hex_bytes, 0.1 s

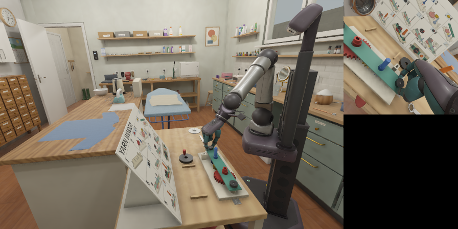R 172 415 685, 0 100 -1, -95 0 -32, 8, tips 6 33 123, 18 66 125, 7 45 62, -11 43 56, -22 42 51. Base. Camera 469, -1 33 94, 100 4 0

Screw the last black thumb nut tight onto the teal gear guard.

8047FD7F6800800800E147FD7E680180081C802800800800800800800800800800800800800
